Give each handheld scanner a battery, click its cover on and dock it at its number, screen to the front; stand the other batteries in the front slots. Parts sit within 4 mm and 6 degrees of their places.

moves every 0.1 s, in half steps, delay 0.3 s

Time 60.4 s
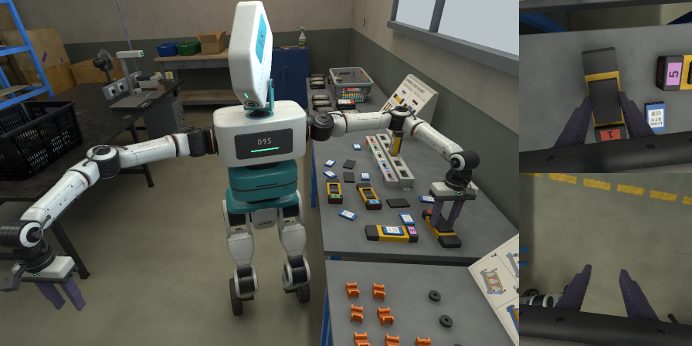C532 R361675369500600500400500510051e374603443 L655690447501600499400501504049e632614518

L501504502503502501514
L501502502
hold
hold
hold
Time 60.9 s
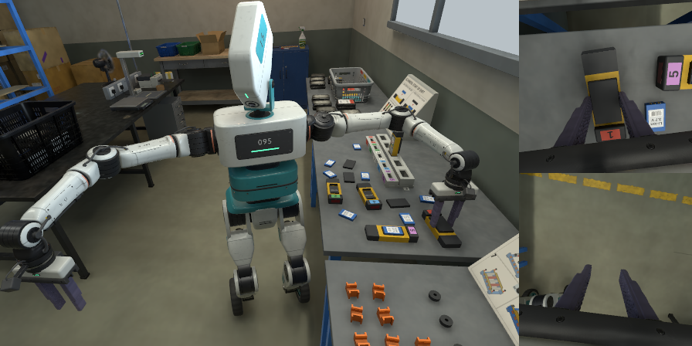C532 R362674369500600500400500510051e374603443 L655690447500600499400500504048e632614518

hold
R517500508500494500500 L500480500
R536498517500488500500 L498460496
R558494526500480500500 L489446476
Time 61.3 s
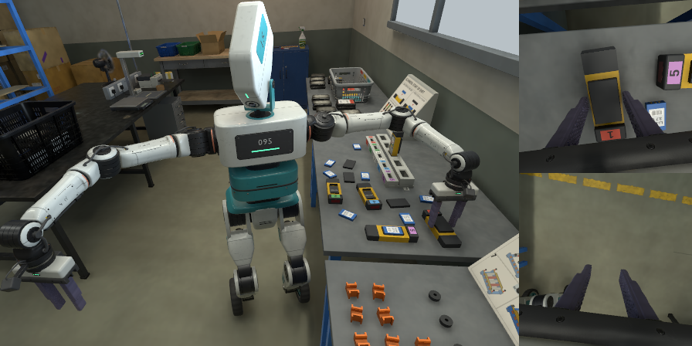C532 R362674369500600500400500510051e374603443 L655690447500600500400500505062e632614518

R580492536500474500500 L476444452
R596492542500468500500 L461456425
R602492546502464499500 L449470411e502512422
R607490548502464499500 L427478417e498506428
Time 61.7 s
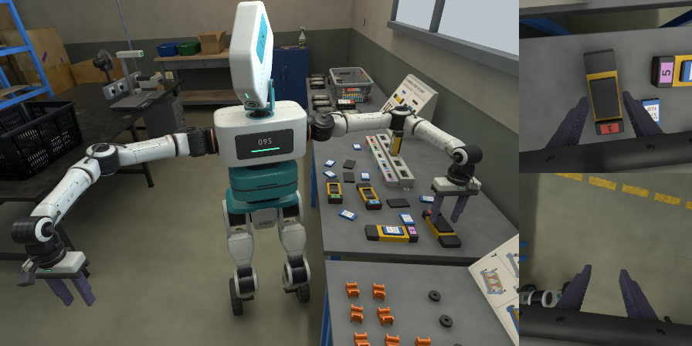C532 R367674372500600500400500504051e371603448 L655685447500600500400500505062e632614517

R608490550501464497500 L410480433
R606490550501462497500 L396484455
R607490548502462499500e508484490 L390484471
R610490549502464499500e515480480 L388484485
